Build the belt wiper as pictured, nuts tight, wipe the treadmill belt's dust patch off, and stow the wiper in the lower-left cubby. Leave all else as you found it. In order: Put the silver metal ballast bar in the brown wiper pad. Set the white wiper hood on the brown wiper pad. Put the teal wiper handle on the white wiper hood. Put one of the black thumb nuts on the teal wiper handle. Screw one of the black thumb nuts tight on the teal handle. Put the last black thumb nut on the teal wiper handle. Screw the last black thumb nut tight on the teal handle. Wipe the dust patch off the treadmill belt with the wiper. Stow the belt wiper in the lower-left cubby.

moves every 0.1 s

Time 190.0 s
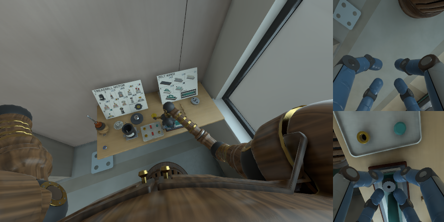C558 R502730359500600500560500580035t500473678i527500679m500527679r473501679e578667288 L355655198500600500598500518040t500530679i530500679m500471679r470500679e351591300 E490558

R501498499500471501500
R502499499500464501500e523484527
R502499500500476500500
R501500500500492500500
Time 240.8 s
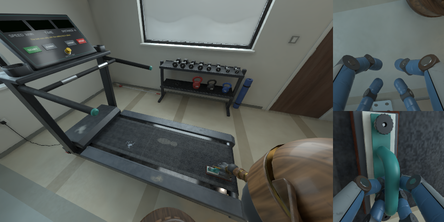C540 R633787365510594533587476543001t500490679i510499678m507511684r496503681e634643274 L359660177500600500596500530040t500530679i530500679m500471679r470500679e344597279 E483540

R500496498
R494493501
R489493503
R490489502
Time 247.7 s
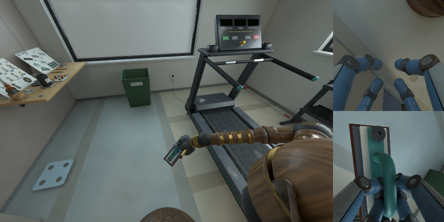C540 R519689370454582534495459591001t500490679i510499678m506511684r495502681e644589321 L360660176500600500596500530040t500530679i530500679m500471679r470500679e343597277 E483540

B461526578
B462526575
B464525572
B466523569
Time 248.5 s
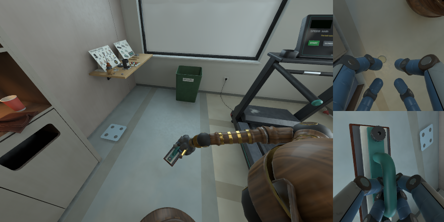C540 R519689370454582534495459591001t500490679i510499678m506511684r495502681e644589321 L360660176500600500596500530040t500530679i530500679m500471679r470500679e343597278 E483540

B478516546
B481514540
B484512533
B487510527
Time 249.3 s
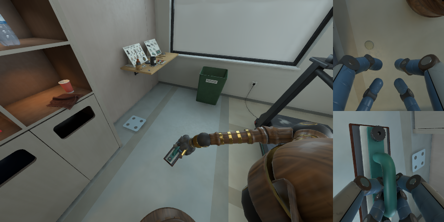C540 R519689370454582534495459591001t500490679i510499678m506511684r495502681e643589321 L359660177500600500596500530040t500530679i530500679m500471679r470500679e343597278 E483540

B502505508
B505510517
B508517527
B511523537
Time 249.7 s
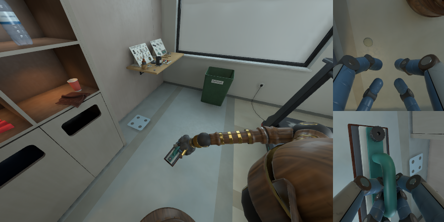C540 R518689370453582534496459591001t500490679i510499678m506511684r495502681e642589321 L359660176500600500596500530040t500530679i530500679m500471679r470500679e342597278 E483540

B514528546
Rr534498477 B516533555
B517537562
B519541568
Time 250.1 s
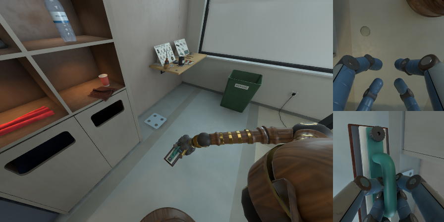C540 R519689370454582534495459591001t500490679i510499678m506511684r495502681e643589320 L359660176500600500596500530040t500530679i530500679m500471679r470500679e343597277 E483540

Ri471500479r534498476 B520544573
B520546576
B521547578
Rm493459473 B521548578
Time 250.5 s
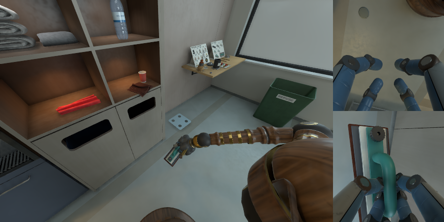C540 R519689370454582534495459591001t500490679i510499678m506511684r495502681e643589320 L359660176500600500596500530040t500530679i530500679m500471679r470500679e343597277 E483540

B521547578
B520545575
B519543572
B518540566
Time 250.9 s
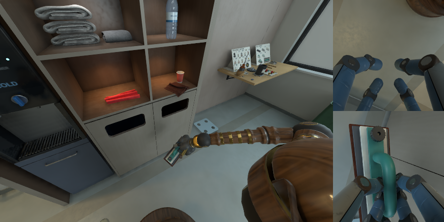C540 R519689370454582534495459591001t500490679i510499678m506511684r495502681e644589320 L360660176500600500596500530040t500530679i530500679m500471679r470500679e343597277 E483540

B517536560
B515531553
B512526545
B510521535
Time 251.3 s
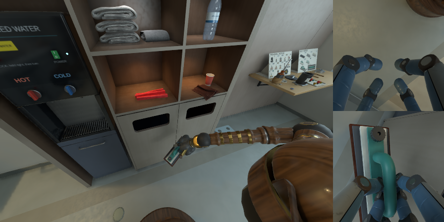C540 R519689370454582534495459591001t500490679i510498678m506511684r495502681e644589320 L360660176500600500596500530040t500530679i530500679m500471679r470500679e344597277 E483540

B507515525
B504509515
hold
hold
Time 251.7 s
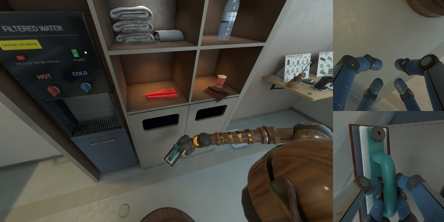C540 R520689370454582534495459591001t500490679i510498678m506511684r495502681e644589321 L360660176500600500596500530040t500530679i530500679m500471679r470500679e344597277 E483540

B500500500
hold
R499497499
hold
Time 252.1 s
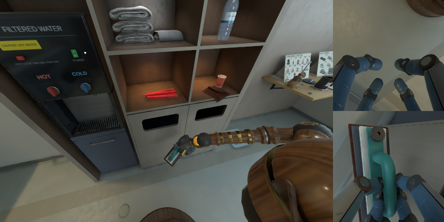C540 R519689370454582534495459591001t500490679i510498678m506511684r495502681e643589321 L359660176500600500596500530040t500530679i530500679m500471679r470500679e343597278 E483540

hold
hold
hold
R493485505501502501500
R485472512503505502500
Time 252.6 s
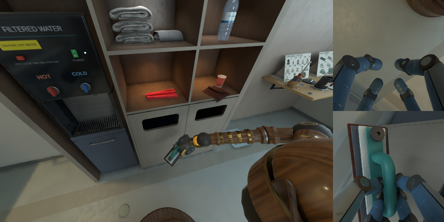C540 R518687371454581535497459591001t500490679i510499678m506511684r495502681e643590321 L359660176500600500596500530040t500530679i530500679m500471679r470500679e343597278 E483540

R479463517504506502500
R477459520504507502500e488504515
R476457520505508503500e486504517
R476457520505508503500e483505519
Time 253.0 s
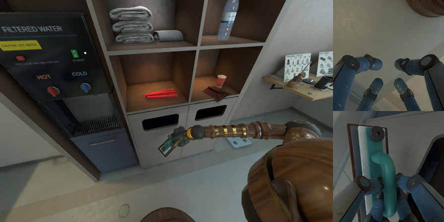C540 R508671380455578544508454588001t500490679i510498678m506511684r495502681e638592327 L359660176500600500596500530040t500530679i530500679m500471679r470500679e343597278 E483540

R477456520505508503500e482504520
R477455518505508504500e482502520
R479454516506508504500e481500520
R481452515506508504500e481497520
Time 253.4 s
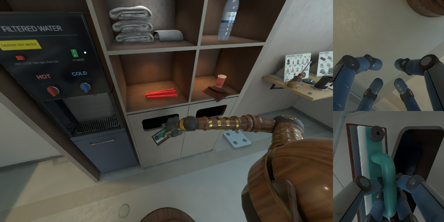C540 R498652389457572555521449583001t500490679i510498678m506511684r495502681e631592336 L360660176500600500596500530040t500530679i530500679m500471679r470500679e343597277 E483540

R484450514506508504500t501524484e481495519
R486449511506509503500t501524484e480492521
R488448509506509503500t501524484e479490521
R490448507507509504500t501524484e480488519
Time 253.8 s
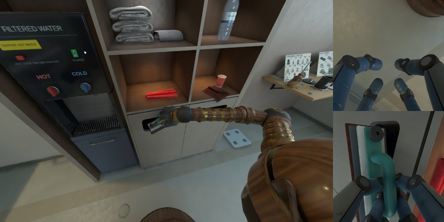C540 R491630395462566565534444576001t500490679i510499678m506511684r495502681e622588344 L360660176500600500596500530040t500530679i530500679m500471679r470500679e343597277 E483540

R493447505507510504500t501524484e479484519
R494446503506510504500t501524484e479482519
R495446502506510504500t501524484e477480519
R495447504507510504500t501524484e478478518
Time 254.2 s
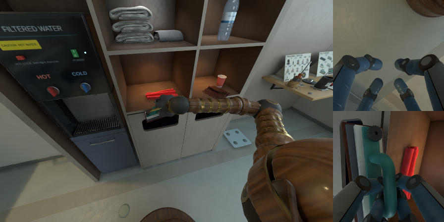C540 R489607398468557575548441565001t500490679i510499678m506511684r495502681e614580352 L360660176500600500596500530040t500530679i530500679m500471679r470500679e343597277 E483540

R493450512506509503500t501524484e475477518
R491456523505508503500t501524484e476479516
R488472535504505502500t501524484e479487512
R487484544503503501500t501524484e484492509
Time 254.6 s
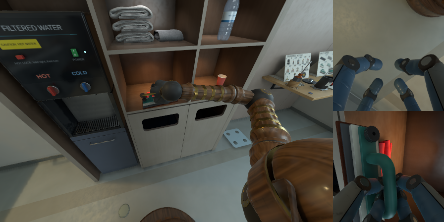C540 R484589408475551582557439555001t500490679i510499678m506511684r495502681e604571359 L360659176500600500596500530040t500530679i530500679m500471679r470500679e343597277 E483540

R487494548t501524484e486497507
R487497549t501524484e485498507
R487499549t501524484e486501507
R487498548t501524484e484504507
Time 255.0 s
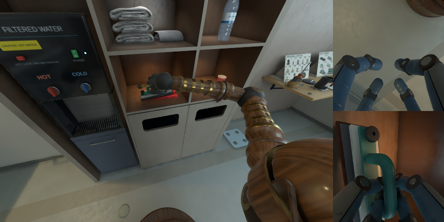C540 R478589430476551583558439554001t500490679i510498678m506511684r495502681e597571362 L360661176500600500596500530040t500530679i530500679m500471679r470500679e344597277 E483540

R487496549t501524484r533499477e480500508
R487498548t501524484e480498508
R487498548t501524484e478499508
R487496549t501524484e475499508
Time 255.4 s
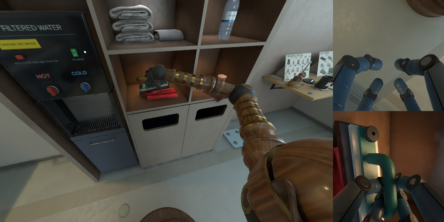C540 R471588452476551583558439554001t500490679i510499678m506511684r495502681e587570366 L360660176500600500596500530040t500530679i530500679m500471679r470500679e343597277 E483540

R487497549t501524484e472500508
R487498548t501524484e469499508
R487497548t501524484e468497507
R487497548t501524484e463499507
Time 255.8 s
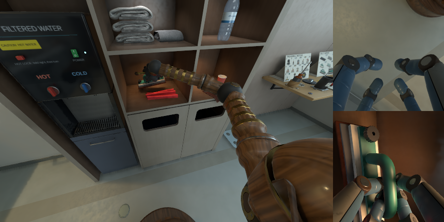C540 R464589475476551583558439554001t500490679i510499678m506511684r495502681e574569369 L360660176500600500596500530040t500530679i530500679m500471679r470500679e344597277 E483540

R488498548t501524484e461498506
R489500544t501524484e461498504
R493507531t501524484e470504502
R496515517t501524484e482509500
